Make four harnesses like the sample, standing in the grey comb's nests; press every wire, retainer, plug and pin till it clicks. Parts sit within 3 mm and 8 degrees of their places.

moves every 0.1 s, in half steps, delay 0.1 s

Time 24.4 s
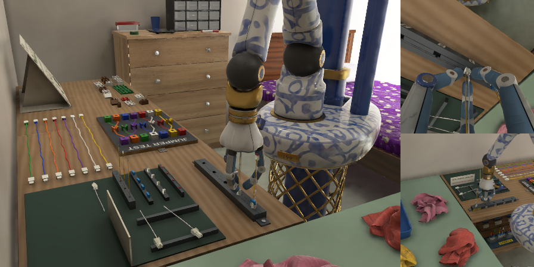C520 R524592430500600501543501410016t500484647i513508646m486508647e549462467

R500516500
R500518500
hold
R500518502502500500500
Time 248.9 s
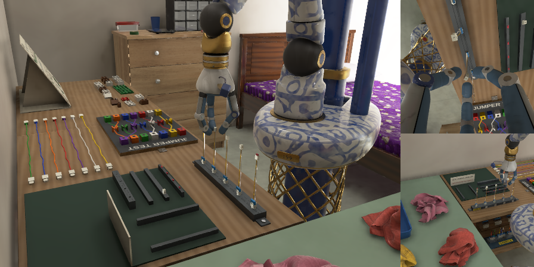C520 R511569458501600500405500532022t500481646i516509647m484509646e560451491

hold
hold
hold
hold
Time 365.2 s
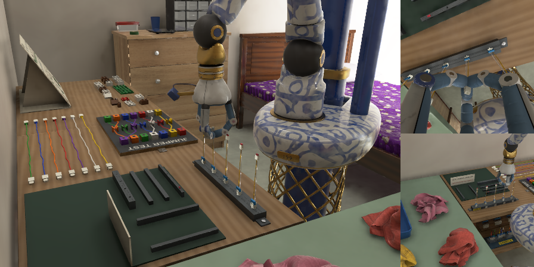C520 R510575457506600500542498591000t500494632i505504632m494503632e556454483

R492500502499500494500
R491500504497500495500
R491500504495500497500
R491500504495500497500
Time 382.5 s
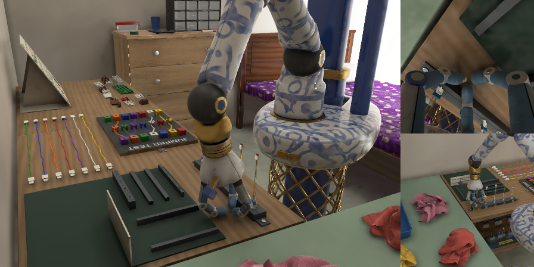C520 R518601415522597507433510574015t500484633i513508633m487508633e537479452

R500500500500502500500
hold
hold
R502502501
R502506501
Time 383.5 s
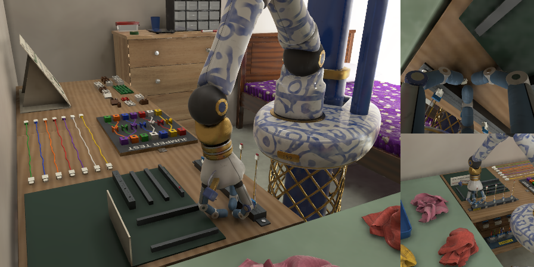C520 R518602415522597507434510574015t500484633i513508633m487508633e537479452

Rt500505500i495497500m504497500
Rt500505500m504497500
Rt500505500i495497500m505497500
Rt500505500i495497500m505497500
Rt500500499i495497499m501499499
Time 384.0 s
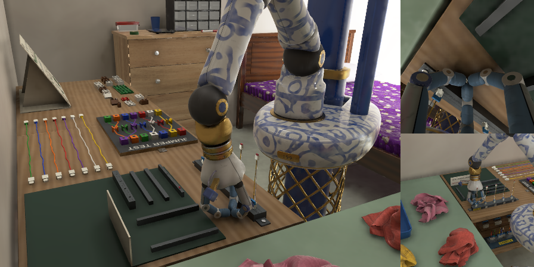C520 R519602415522597507434510574005t500489633i508505633m491506633e537479452

Rt500502497i498499497m503497496
Ri499499497m504497495
Rt500504498i498499498m504496497
hold
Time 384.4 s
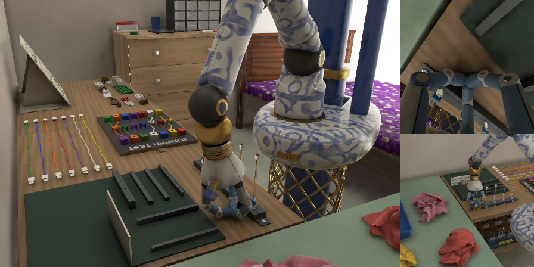C520 R519602415522597507434510574002t500490632i505503632m492506633e537479452

Ri498499499
hold
hold
R498494500
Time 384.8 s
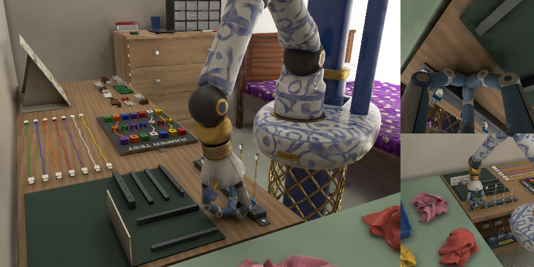C520 R519602415522597507434510574002t500490633i505503632m492506634e537479452

R496486499
R496484499
R496484499
R498484499
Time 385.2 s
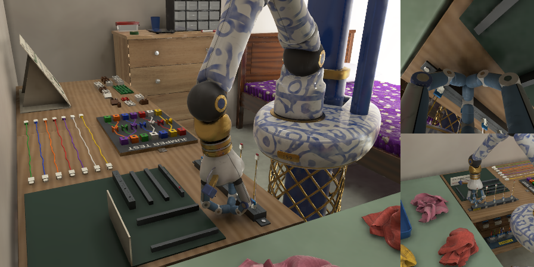C520 R518600415522597507434510574002t500490633i505503632m492506634e537478453

R498484499
hold
hold
hold
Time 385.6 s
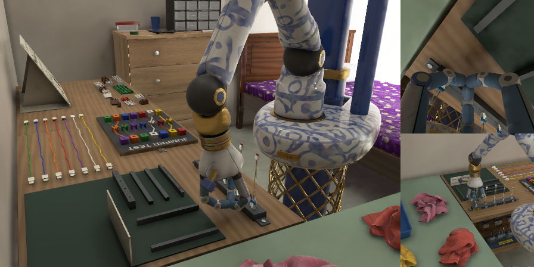C520 R517597415522597507434510574002t500490633i505503632m492506634e538477454

R489486496
R477474491
R470470486
R466474485500500502500
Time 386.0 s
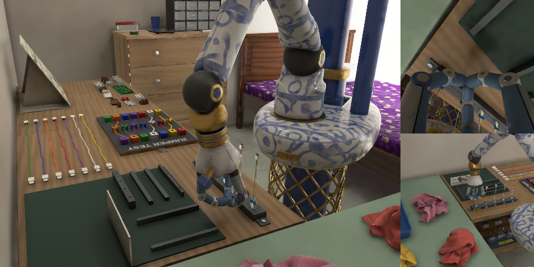C520 R515595414522597507434510574002t500490633i505503632m492506634e538476454

R458478485503504505500
R454484486507510511500
R464492496508516519500
R477496507512522524500
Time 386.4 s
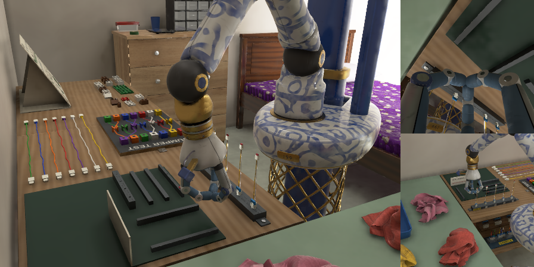C520 R507590411518598508436506577002t500490633i505503632m492506634e537478453

R484498512512524524500
R484500512512522524500
R483500514512522526500
R485498514514524525500e531502483
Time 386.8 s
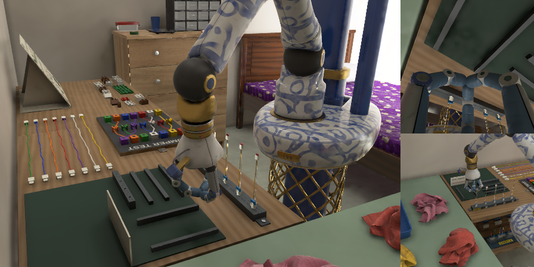C520 R502590413504599515450489586002t500490633i505503632m492506634e543477450

R485500514514524525500
R483500514514522525500
R485500514512522526500
R484500512512524526500
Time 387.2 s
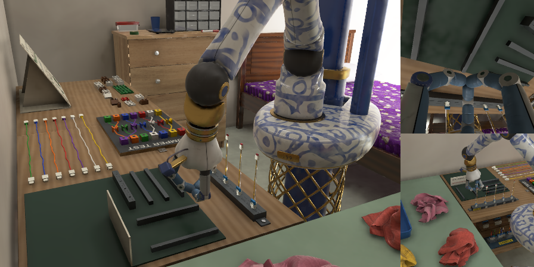C520 R498590416490596525468473591002t500490633i505503632m492506634e549479445

R484500512514524525500
R484500512514522525500
R484500512512522524500
R485500514512522524500
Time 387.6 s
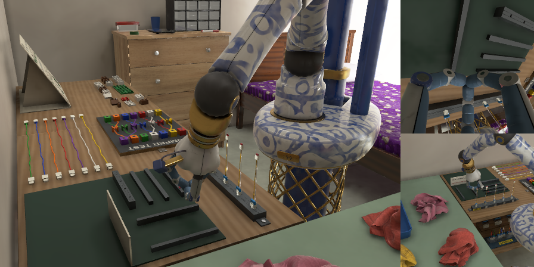C520 R494590419478590537490461591002t500490633i505503632m492506634e556483439

R482500512514522525500
R482500512514522525500
R482502512514524525500
R483502514512524524500
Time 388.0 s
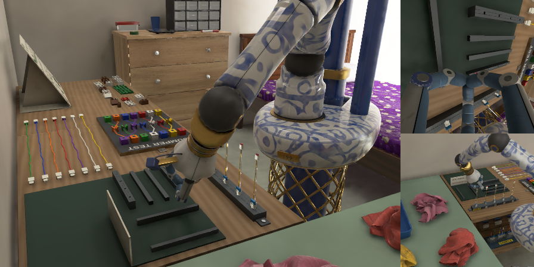C520 R490589423470582549513453587002t500490633i505503632m492506634e560490433

R482502512512522524500
R484502512512522524500e520558471
R482502512514522525500e523570468
R482502512514522525500e518574471
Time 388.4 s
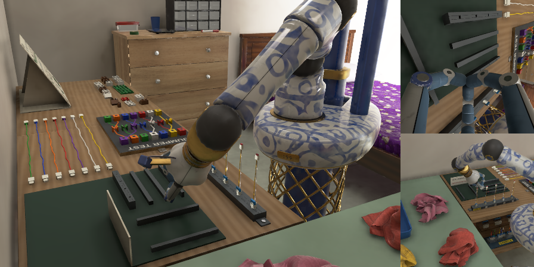C520 R486590426466571562536449578002t500490633i505503632m492506634e563500428

R482502512514522525500e509572477
R482506512512522524500e502574481
R486522509508518519500e498576484
R492538508507512511500e497574488
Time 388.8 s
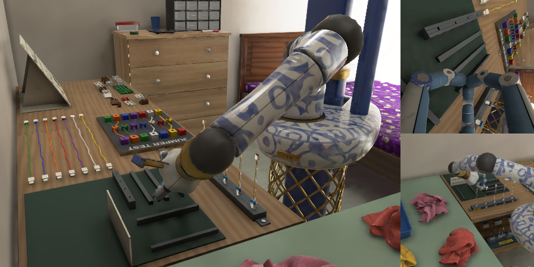C520 R483590429466558574557451566002t500490633i505503632m492506634e565516423

R497530505
R499512502500500502500
hold
hold
